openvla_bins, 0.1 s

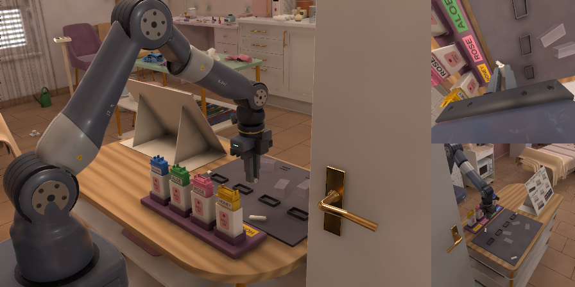R 97 86 1158, 6 92 38, 73 -30 61, 12. Base. Camera 647, -5 -92 -38

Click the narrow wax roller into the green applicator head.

110 121 127 128 128 128 0 128 128 128
